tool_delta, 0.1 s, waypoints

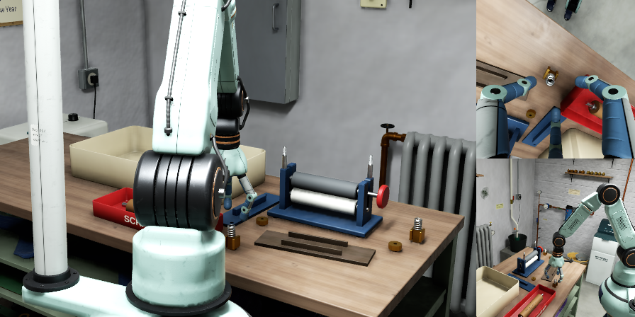R -25 549 1353, 0 100 0, -85 0 53, 69, tips 0 -43 146, 37 22 146, -36 21 146. Base. Camera 638, 0 30 95, 100 0 0

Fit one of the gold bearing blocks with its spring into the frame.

R501500520500500500499t500500500i500500500m500500500 B500500500
